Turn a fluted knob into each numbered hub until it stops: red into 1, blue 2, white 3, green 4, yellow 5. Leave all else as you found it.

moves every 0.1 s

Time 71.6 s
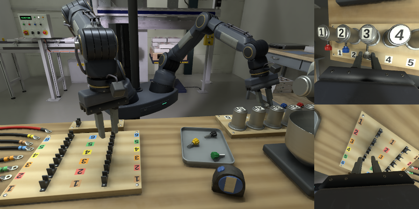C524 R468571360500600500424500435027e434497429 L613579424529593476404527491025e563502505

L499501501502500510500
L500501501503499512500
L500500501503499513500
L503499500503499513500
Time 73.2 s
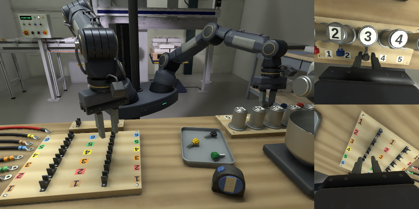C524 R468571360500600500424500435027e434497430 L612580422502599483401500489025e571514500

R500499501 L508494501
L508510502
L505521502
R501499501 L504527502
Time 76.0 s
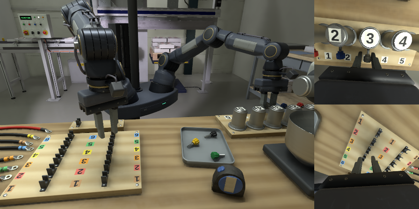C524 R468571360500600500424500435027e434497429 L613584421501599483401499490026e572517498

L503525502
L498516501
L492504501
L492490501
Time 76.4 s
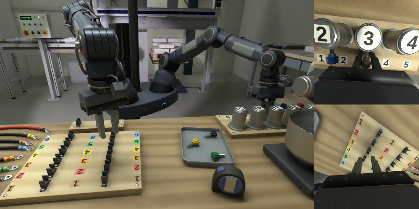C524 R469571360500600500424500435027e434497429 L612589421502599483401500489026e572517498

L495478501
L496472501
R499499502 L496473501
R500499501 L499483501
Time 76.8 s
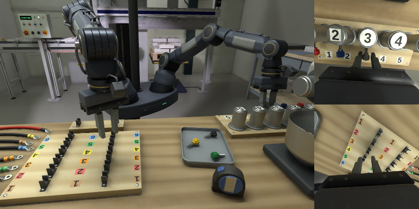C524 R469571360500600500424500435027e434497430 L612580421502598483401500489026e571514499

L502493501
L502498501
hold
R500499501
hold
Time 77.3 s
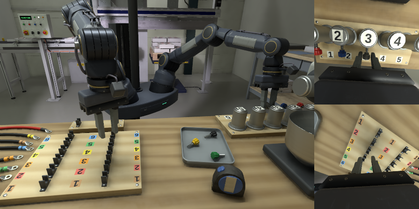C524 R468571360500600500424500435027e434497429 L613579421502599483401500489025e571515499

hold
hold
L503499502
L506501502
L505510502
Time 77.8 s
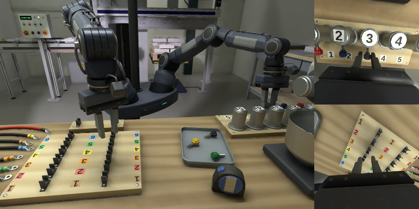C524 R468571360500600500424500435027e434497429 L613579421501599483401499490026e571516498

L505520502
L505526502
L503525502
L498517501
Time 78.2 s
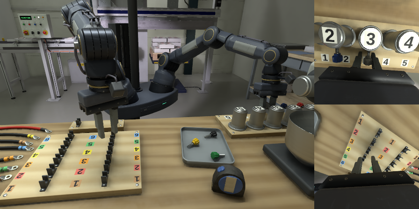C524 R468571360500600500424500435027e434497429 L613587421501599483401499490026e573518498

R500499502 L492505501
L492489500
L496478501
R499499501 L496472501
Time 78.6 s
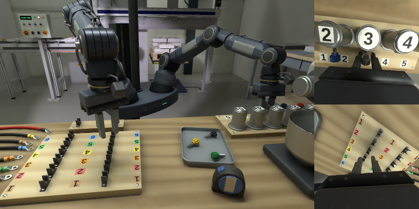C524 R469571360500600500424500435027e434497430 L612586421502599483401500489026e572516499

L497473501
R500499501 L503482501
L508495501
R500499501 L508510502
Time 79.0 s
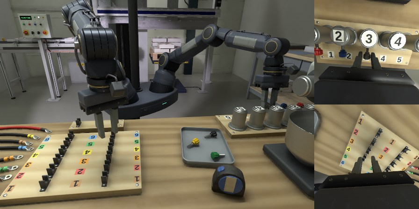C524 R468571360500600500424500435027e434497429 L613579421501599483401500490026e571516498

L505520502
L504526502
L503526502
R500499502 L498516501
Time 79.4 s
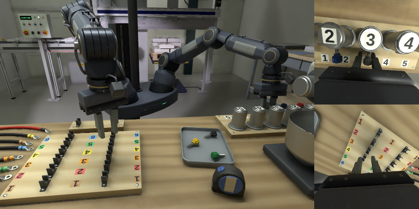C524 R468571360500600500424500435027e434497429 L613588421501598483401499490026e573518498

L492504501
L492489500
L496478501
R499498501 L496472501
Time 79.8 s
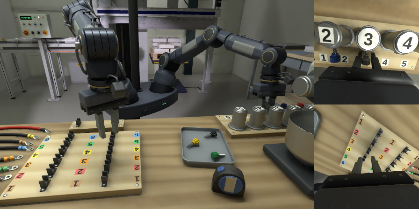C524 R469571360500600500424500435027e434497430 L612586421502599483401500489026e571516498

R500499501 L497473501
L503482501
L508493501
L508509501
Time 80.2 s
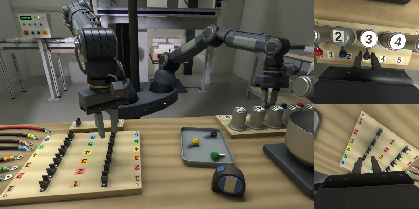C524 R468571360500600500424500435027e434497430 L613579421502599483401500490026e571516498

R500499501 L505521501
L505528502
L503529503
L498518502
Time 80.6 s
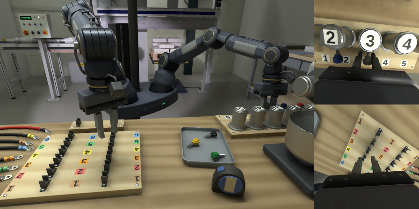C524 R468571360500600500424500435027e434497429 L613586420501598483401499490026e573519497

L492507501
L492491500
L496478501
L496471501
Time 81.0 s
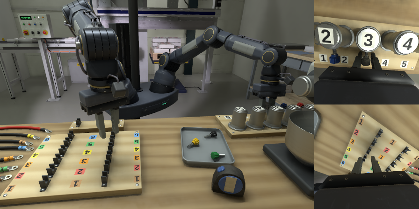C524 R469571360500600500424500435027e434497430 L612586421502599483401500489026e572517498

R499499501 L497472500
L503479500
L508492501
L508509502
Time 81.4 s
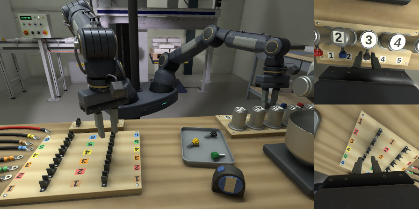C524 R468571360500600500424500435027e434497430 L613579420501598483401500490026e571517498

L505521502
R501499501 L504528503
L503527503
L498519502
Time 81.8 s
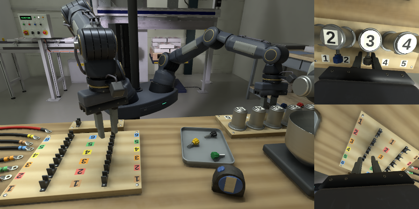C524 R468571360500600500424500435027e434497429 L613587420501598482401499490026e573519497

L492508501
L492491500
L496478501
R499499502 L496470501
